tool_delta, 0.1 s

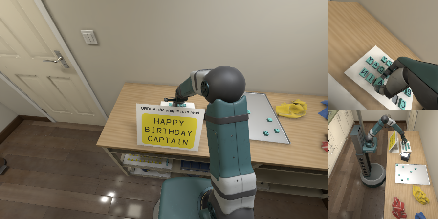R 67 694 553, -10 95 -29, 3 29 96, 10, tips 15 29 124, 15 64 125, 7 44 63. Base. Camera 747, 0 77 64, 100 0 0

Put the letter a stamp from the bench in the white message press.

R501500506497501499490t501510498i501490497m500500500 B500500500
